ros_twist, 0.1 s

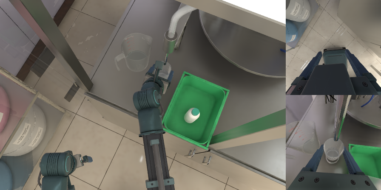R 772 -415 938, 53 -48 -69, -68 -74 -1, 59. L 559 -2 866, 0 0 -100, 0 -100 0, 80. Camera 480 -226 1791, 26 -10 -96, -35 -94 0

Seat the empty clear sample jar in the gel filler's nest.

right_twist: {linear: {x: 0.003, y: -0.008, z: -0.004}, angular: {x: 0.02, y: 0.02, z: 0.00}}
right_gripper: {position: 0.053}
left_twist: {linear: {x: 0.000, y: 0.000, z: 0.000}, angular: {x: 0.00, y: 0.00, z: 0.00}}
left_gripper: {position: 0.080}
